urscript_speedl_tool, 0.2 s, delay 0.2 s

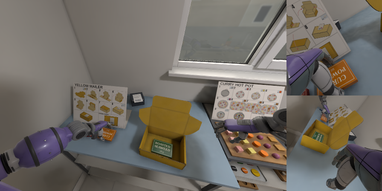R 408 455 252, 0 100 1, -84 0 55, 42, tips 15 18 124, 21 75 125, 4 75 126, -13 76 122. L -243 588 357, 14 99 0, -26 3 -96, 70, tips 15 -5 124, 21 -89 125, 4 -90 125, -13 -89 121. Base. Camera 1396, 0 60 80, 100 0 0

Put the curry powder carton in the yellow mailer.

speedl(in_tool([0.000, 0.000, 0.000, 0.00, 0.00, 0.00]), a=5) # right
rq_move(142) # right
set_thumb([0.000, 0.000, 0.000]) # right
set_index([0.000, 0.000, 0.000]) # right
set_middle([0.000, 0.000, 0.000]) # right
set_ring([0.000, 0.000, 0.000]) # right
speedl(in_tool([0.006, 0.000, -0.010, 0.00, 0.00, 0.00]), a=5) # left
rq_move(112) # left
set_thumb([0.000, 0.000, 0.000]) # left
set_index([0.000, 0.000, 0.000]) # left
set_middle([0.000, 0.000, 0.000]) # left
set_ring([0.000, 0.000, 0.000]) # left
set_base([0.000, 0.000, 0.00])
